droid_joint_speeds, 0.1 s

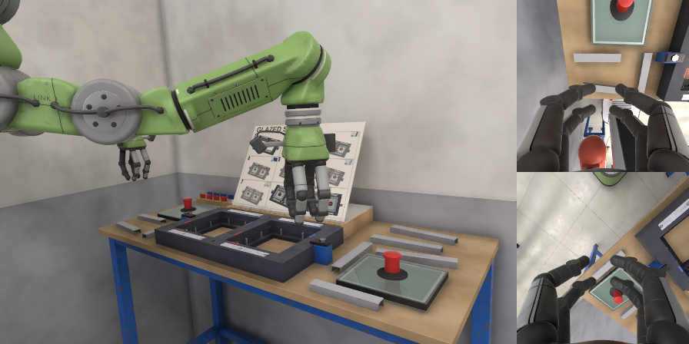R joints 43 5 62 41 127 140 36, 435 -528 178, 0 1 -100, 69 73 1, 29, tips 18 -26 146, 18 19 145, -18 19 145, -18 -19 145. L joints 4 3 69 33 131 133 -143, 565 226 175, 0 0 -100, -1 -100 0, 27, tips 18 25 146, 18 -18 145, -18 -18 145, -18 18 145. Torso joints 782. Base. Camera -72 -860 351, 75 64 -16, 64 -76 -7

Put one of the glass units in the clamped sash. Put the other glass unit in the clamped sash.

[0.21, 0.51, -0.33, -0.46, 0.34, -0.48, 0.21, 0.77, 0.000, -0.046, 0.014, 0.000, 0.101, 0.029, 0.000, 0.101, 0.029, 0.000, -0.102, 0.029, 0.00, -0.02, -0.07, 0.05, 0.05, -0.08, 0.05, 0.73, 0.000, 0.000, 0.000, 0.000, 0.000, 0.000, 0.000, 0.000, 0.000, 0.000, 0.000, 0.000, 0.030, 0.000, 0.000, 0.00]
